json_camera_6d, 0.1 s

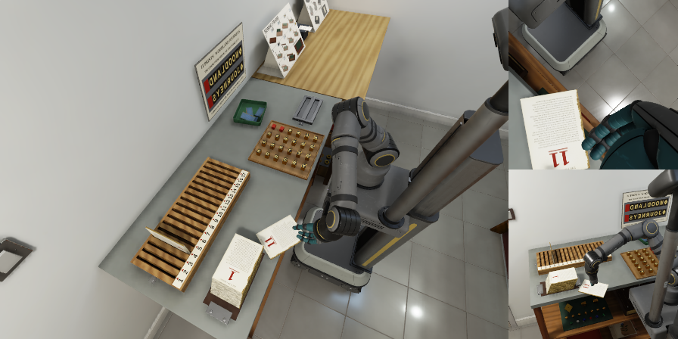R 141 196 760, -71 5 70, 54 69 49, 22, tips 12 22 104, 17 57 106, 4 56 105. Base. Camera 887, -4 -59 -81
{"arm": {"position": [0.141, 0.196, 0.760], "rotation": [0.459, -0.726, 0.512, 0.536, 0.686, 0.492], "gripper": 0.022, "thumb": [0.012, 0.022, 0.104], "index": [0.017, 0.057, 0.106], "middle": [0.004, 0.056, 0.105]}, "base": [0.000, 0.000, 0.000]}

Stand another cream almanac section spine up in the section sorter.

{"arm": {"position": [0.142, 0.211, 0.778], "rotation": [0.372, -0.752, 0.544, 0.536, 0.652, 0.536], "gripper": 0.022, "thumb": [0.012, 0.022, 0.104], "index": [0.017, 0.057, 0.106], "middle": [0.004, 0.056, 0.105]}, "base": [0.000, 0.000, 0.000]}
